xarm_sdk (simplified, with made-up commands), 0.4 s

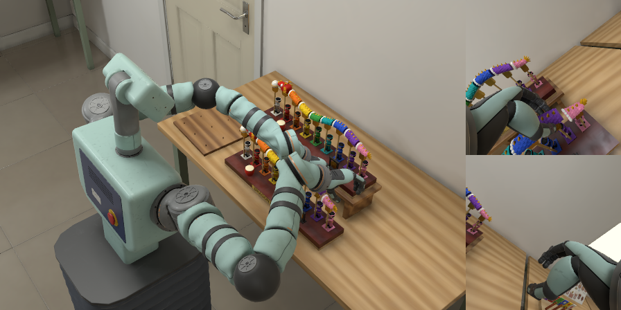R 399 -403 362, 32 -12 -94, 88 -32 34, 39, tips 12 14 104, 20 65 105, 6 65 105. L 503 -212 180, -3 -21 -98, -100 2 3, 19, tips 12 -23 104, 19 -55 105, 5 -55 105. Base. Camera -403 -1031 1381, 44 60 -67, 80 -60 -2
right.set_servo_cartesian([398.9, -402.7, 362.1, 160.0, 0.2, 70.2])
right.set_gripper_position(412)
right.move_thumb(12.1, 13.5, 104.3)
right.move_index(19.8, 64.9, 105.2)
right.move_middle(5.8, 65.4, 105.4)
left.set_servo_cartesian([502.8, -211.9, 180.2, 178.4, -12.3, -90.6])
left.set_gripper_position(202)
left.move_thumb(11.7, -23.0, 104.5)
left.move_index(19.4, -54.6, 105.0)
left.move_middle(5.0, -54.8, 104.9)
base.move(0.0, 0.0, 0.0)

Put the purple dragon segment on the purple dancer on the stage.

right.set_servo_cartesian([398.9, -402.6, 362.1, 160.0, 0.3, 70.2])
right.set_gripper_position(416)
right.move_thumb(12.2, 13.3, 104.3)
right.move_index(19.8, 65.1, 105.2)
right.move_middle(5.8, 65.5, 105.4)
left.set_servo_cartesian([503.1, -212.0, 175.8, 176.6, -11.9, -89.7])
left.set_gripper_position(46)
left.move_thumb(12.3, -32.3, 102.5)
left.move_index(19.2, -50.3, 103.7)
left.move_middle(4.7, -50.4, 103.6)
base.move(-0.1, 0.1, 0.0)
